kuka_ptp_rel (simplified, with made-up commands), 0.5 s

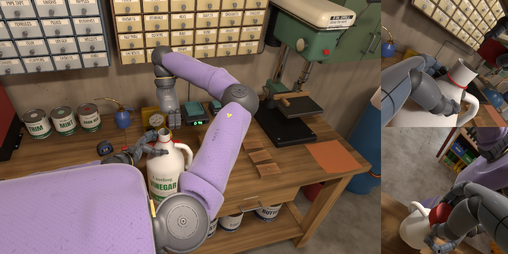R joints 120 45 -112 84 128 -113 -136, 428 -326 389, 16 -3 -99, -98 7 -16, 38, tips 17 12 105, 26 66 107, 7 66 107. L joints 62 -9 -86 81 -7 -39 150, 430 -287 284, 1 -97 -26, -100 0 -1, 61, tips 17 -3 106, 26 -80 107, 7 -80 107. Torso joints 505. Camera -219 -194 918, 73 -22 -64, -26 -97 4

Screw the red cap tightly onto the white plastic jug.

R: PTP_REL {A1 -0.62, A2 -3.25, A3 0.87, A4 2.84, A5 -0.49, A6 0.63, A7 -2.39}
R: GRIP(23.5)
L: PTP_REL {A1 -0.08, A2 -0.07, A3 -0.02, A4 -0.13, A5 -0.09, A6 0.05, A7 0.02}
L: GRIP(46.1)
